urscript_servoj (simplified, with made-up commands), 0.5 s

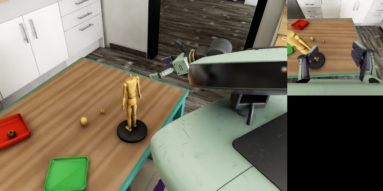R joints 97 86 -40 128 -68 74 10, 604 -108 240, 73 41 -55, 49 -87 0, 96. Torso joints 598. Base. Camera -47 349 741, 67 -40 -62, -51 -86 1
servoj([1.6899, 1.5074, -0.7059, 2.2296, -1.1866, 1.2857, 0.1706])
rq_move(52)
set_torso([0.598])
set_base([0.000, 0.000, 0.0000])

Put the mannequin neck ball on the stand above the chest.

servoj([1.6891, 1.5062, -0.7078, 2.2287, -1.1874, 1.2852, 0.1694])
set_base([0.072, -0.091, 0.1293])
